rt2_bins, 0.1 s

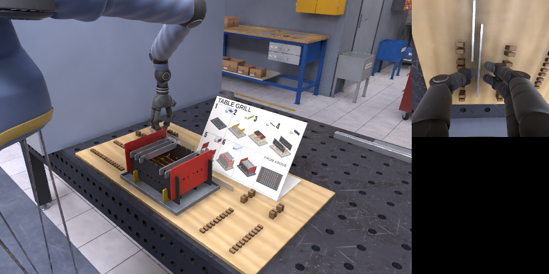R 873 -64 70, -6 2 -100, -94 34 7, 12, tips 0 -18 177, 15 17 178, -15 17 179. Base. Camera -388 -810 725, 83 34 -44, 38 -92 2

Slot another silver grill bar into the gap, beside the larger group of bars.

0 128 128 123 128 128 128 234 128 128 128 128 128 128 128 128 128 128 128 128
